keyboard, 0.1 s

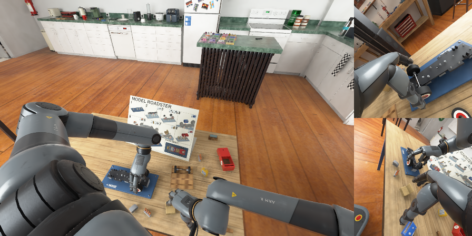R 12 652 201, -1 100 0, -66 -1 75, 96, tips 17 -13 122, 29 106 123, 6 107 125, -18 107 121. L -178 688 367, 0 100 0, 22 0 97, 96, tips 14 16 120, 30 -110 122, 6 -116 124, -14 -43 56. Base. Head 38 41. Camera 758, 0 65 76, 100 0 0

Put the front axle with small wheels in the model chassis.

L> thumb 0 0 1
